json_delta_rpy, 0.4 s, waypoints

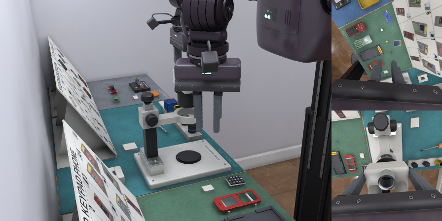R 367 -93 297, 1 0 -100, -2 -100 0, 98. L 465 269 310, -1 0 -100, 88 -47 0, 20. Base. Camera 722 811 595, -28 -88 -39, -94 33 -4

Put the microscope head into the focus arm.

{"right": {"position": {"x": -0.6, "y": 3.8, "z": -8.3}, "rotation": {"roll": 0.3, "pitch": 0.2, "yaw": 1.1}, "grip": 0.80}, "left": {"position": {"x": 0.3, "y": -0.4, "z": 0.2}}, "base": {"forward": 0.1, "left": 0.0, "turn_left": 0.0}}
